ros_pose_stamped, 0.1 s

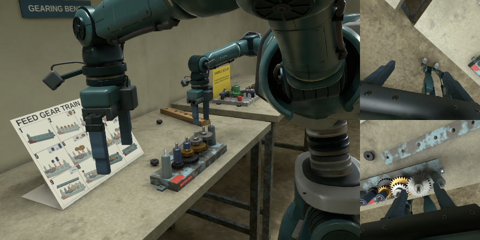R 385 -240 151, 0 -1 -100, -31 -95 0, 60. L 370 380 290, 0 0 -100, 19 -98 0, 110. Base. Camera 97 792 492, 32 -90 -30, -94 -32 -6
right_pose: {position: {x: 0.3852, y: -0.2400, z: 0.1510}, orientation: {x: 0.988, y: -0.156, z: 0.000, w: 0.003}}
right_gripper: {position: 0.0597}
left_pose: {position: {x: 0.3696, y: 0.3804, z: 0.2903}, orientation: {x: -0.995, y: -0.098, z: 0.000, w: 0.001}}
left_gripper: {position: 0.1100}
base: {forward: 0.0000, left: 0.0000, turn_left: 0.000}

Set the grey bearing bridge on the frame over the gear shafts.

right_pose: {position: {x: 0.3929, y: -0.2473, z: 0.1515}, orientation: {x: 0.972, y: -0.233, z: 0.000, w: 0.002}}
right_gripper: {position: 0.0622}
left_pose: {position: {x: 0.3697, y: 0.3803, z: 0.2904}, orientation: {x: -0.995, y: -0.098, z: 0.000, w: 0.001}}
base: {forward: 0.0000, left: -0.0001, turn_left: 0.000}
